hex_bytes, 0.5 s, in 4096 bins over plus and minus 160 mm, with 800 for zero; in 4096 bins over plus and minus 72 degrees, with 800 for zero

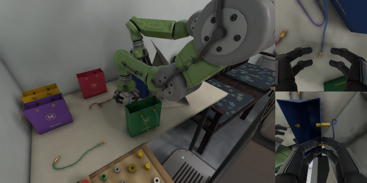R 33 368 681, 20 95 -24, 77 0 64, 0, tips 18 -5 146, 18 7 146, -18 7 146, -18 -5 146. L -65 482 558, 0 100 0, 100 0 -6, 43, tips 18 30 130, 18 -29 131, -18 -30 130, -18 29 131. Base. Camera 509, -1 59 81, 100 2 0

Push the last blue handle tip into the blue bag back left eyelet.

800800800800800800FFF800800800800800800800800800800800800800800800800800800A8D800800800800800800800800800800800800800800800
